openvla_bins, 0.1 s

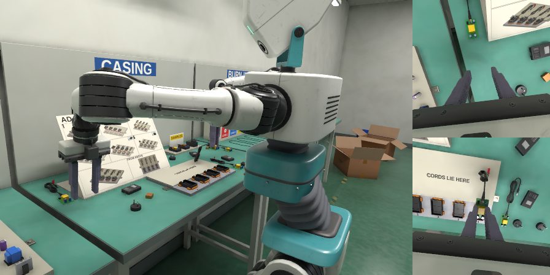R 37 30 1196, -5 97 23, 59 -16 79, 17. L -365 162 790, -16 94 31, 64 -14 75, 51. Base. Camera 1227, 5 -97 -23

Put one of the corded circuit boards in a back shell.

135 140 126 128 128 128 24 128 128 128 128 128 128 102 128 128 128
